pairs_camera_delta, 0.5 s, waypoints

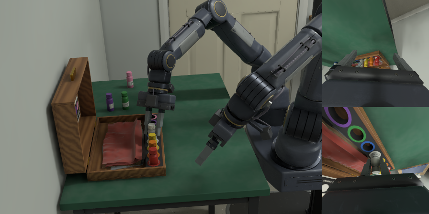R -26 77 1324, -13 99 1, 93 12 -36, 25. L 130 112 1133, -41 67 62, -48 42 -77, 110. Base. Camera 734, -6 -89 -46

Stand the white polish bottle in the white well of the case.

R: position x=+1 y=+10 z=+5 rotation rx=+0.1 ry=+0.0 rz=+0.0 grip=-4 | L: position x=+0 y=+0 z=+0 rotation rx=-0.1 ry=+0.0 rz=+0.0 | base forward=+0 left=+0 turn_left=+0.0
